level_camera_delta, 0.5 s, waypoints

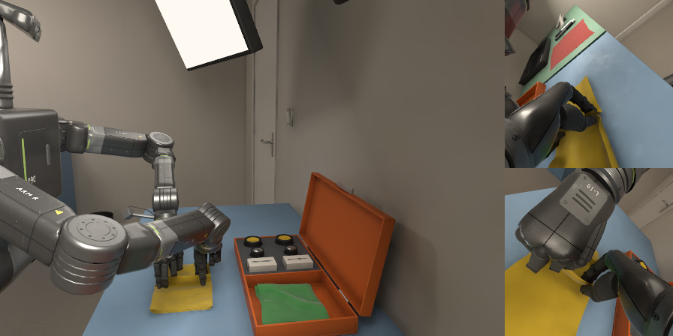R -134 470 847, 0 100 0, -23 0 97, 3, tips 15 32 125, 24 49 125, 6 50 126, -10 41 61, -21 41 55. L -235 471 821, 1 100 0, -23 0 97, 1, tips 14 -34 126, 24 -50 126, 7 -51 126, -10 -41 61, -21 -40 55. Base. Camera 1267, 0 19 98, 100 0 0

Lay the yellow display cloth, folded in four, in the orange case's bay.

R504457496500501500497t500509498i499496499m500496498r500500500l500500500 L503458499500500501499t502488497i500502499m499505498r500501500l500500500 B500500500
